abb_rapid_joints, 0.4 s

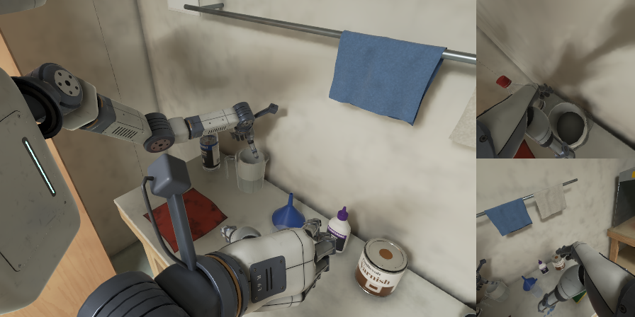R joints 34 37 -22 127 -121 69 -111, 437 -24 1356, 0 80 -59, 100 3 3, 96, tips 15 -12 123, 21 106 124, 4 106 125, -13 107 122, -28 104 102. L joints 25 38 12 52 -7 -72 88, 409 606 1066, 20 5 -98, 30 -95 1, 96, tips 16 21 118, 21 -112 120, 4 -112 122, -13 -113 118, -27 -108 100. Torso joints 860. Camera 408 -276 1659, -4 80 -59, 100 3 -2
T_ROB_R: MoveAbsJ [34.5,37.0,-21.7,126.6,-121.0,69.0,-111.2], vmax, fine, tool0;
T_ROB_R: g_MoveTo 96.0;
T_ROB_R: Set_thumb [14.9,-12.0,123.1];
T_ROB_R: Set_index [21.1,105.6,124.2];
T_ROB_R: Set_middle [3.9,106.3,125.3];
T_ROB_R: Set_ring [-12.5,106.7,121.6];
T_ROB_R: Set_little [-28.1,104.3,102.2];
T_ROB_L: MoveAbsJ [25.1,37.9,11.5,52.4,-7.3,-72.2,87.8], vmax, fine, tool0;
T_ROB_L: g_MoveTo 96.0;
T_ROB_L: Set_thumb [16.0,21.3,118.4];
T_ROB_L: Set_index [21.3,-111.9,120.5];
T_ROB_L: Set_middle [4.2,-112.4,122.1];
T_ROB_L: Set_ring [-12.7,-112.8,118.1];
T_ROB_L: Set_little [-27.5,-107.7,100.0];
Set_torso [860.0];

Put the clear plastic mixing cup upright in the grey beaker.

T_ROB_L: MoveAbsJ [17.8,34.0,11.0,76.5,-7.9,-85.7,91.8], vmax, fine, tool0;
T_ROB_L: Set_thumb [14.9,18.4,119.5];
T_ROB_L: Set_index [21.3,-112.6,120.3];
T_ROB_L: Set_middle [4.3,-112.7,122.0];
T_ROB_L: Set_ring [-12.5,-112.8,118.5];
T_ROB_L: Set_little [-28.5,-110.4,98.5];
